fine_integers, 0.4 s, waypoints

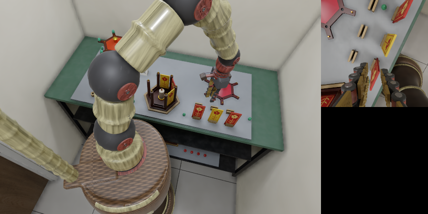R 265 -457 220, 0 1 -100, -100 -1 0, 22. Base. Camera -259 -82 1039, 52 -11 -84, -19 -98 2
26518,-45719,22033,-22300,21993,91,2200,0,0,0

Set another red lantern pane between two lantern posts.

18617,-58675,18160,-17361,26193,-38,2201,2,-7,1
